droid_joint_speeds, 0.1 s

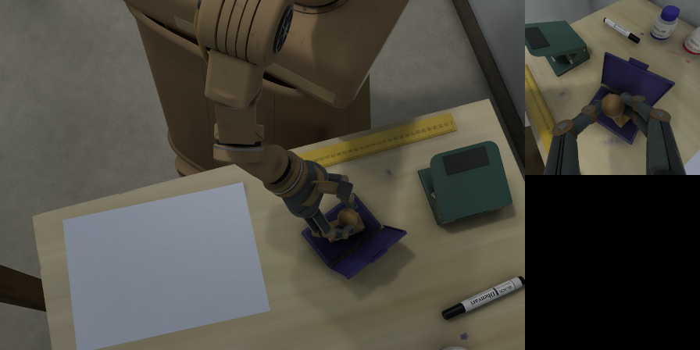R joints 82 66 110 71 53 -99, 255 -235 826, 70 12 -71, 17 -99 0, 21, tips 0 -19 122, 10 16 123, -10 18 123. Torso joints 487. Camera 253 -466 1648, -16 26 -95, 87 50 -1

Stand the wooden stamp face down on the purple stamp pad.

[0.00, 0.00, 0.00, 0.00, 0.00, 0.00, 0.94, 0.000, 0.000, 0.000, 0.000, 0.000, 0.000, 0.000, 0.000, 0.000, 0.000]
